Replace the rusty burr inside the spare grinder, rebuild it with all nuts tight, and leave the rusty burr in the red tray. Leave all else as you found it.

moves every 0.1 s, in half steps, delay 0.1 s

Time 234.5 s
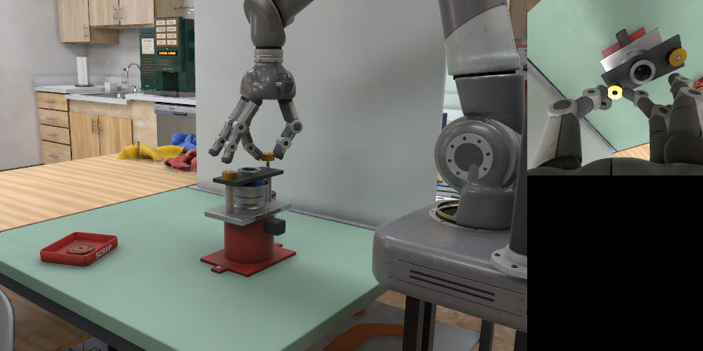C513 R503550527500600500406500467023t500475675i530597676m500522678r470607671e570441465

R502524499
R500514500
hold
hold
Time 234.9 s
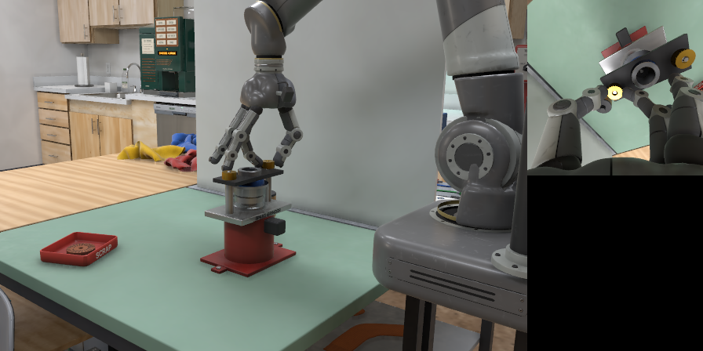C513 R504553527500600500406500467023t500476675i530597676m500521677r470607671e569442466

R500504500500542500500
R500504500500584500500
R500504500500596500500
R500502500500598500500
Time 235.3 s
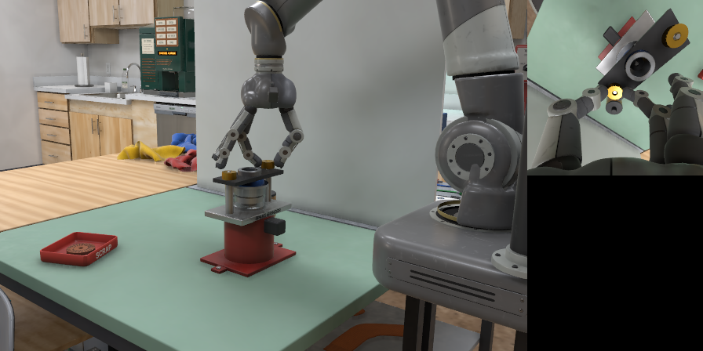C513 R503553527500600500400500507023t500476675i530597676m500521677r470607671e568442466

R500502500500598500500
R500504500500598500500
R500504500500598500500
R500502500500598500500
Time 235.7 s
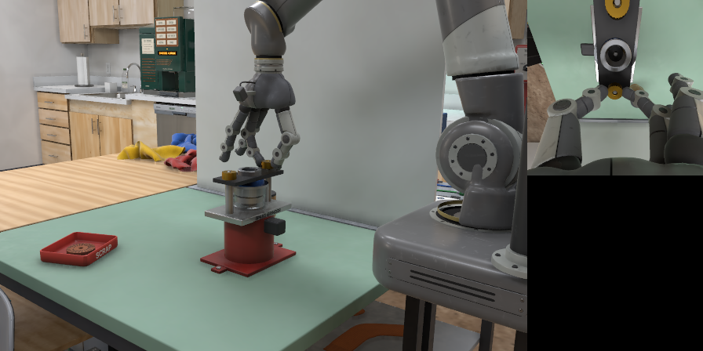C513 R503554527500600500431500573023t500476675i530597676m500521677r470607671e568442466

R502502499500598500500
R502502499500598500500
R500502500500598500500
R500502500500598500500
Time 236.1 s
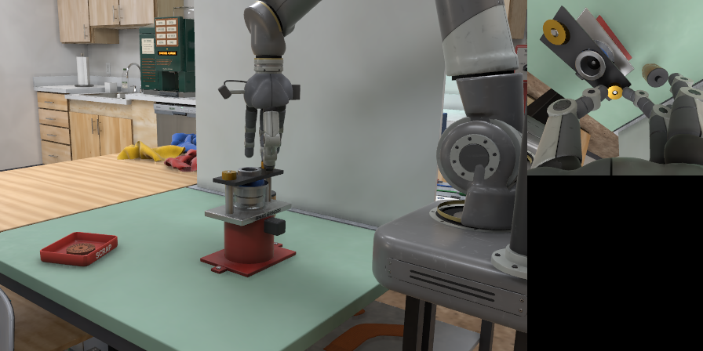C513 R504553527500600500498500600023t500476675i530597676m500522677r470607671e568442465

R502502499500598500500
R502502499500598500500
R502502499500600500500
R501502497500598500500
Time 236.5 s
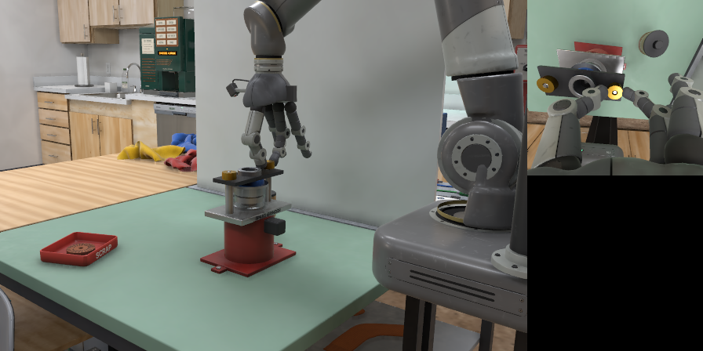C513 R504554527500600500567499574023t500476675i530597676m500522677r470607671e567442465

R501502497500598500500
R501502497500598500500
R502502499500598500500
R501502497500598500500
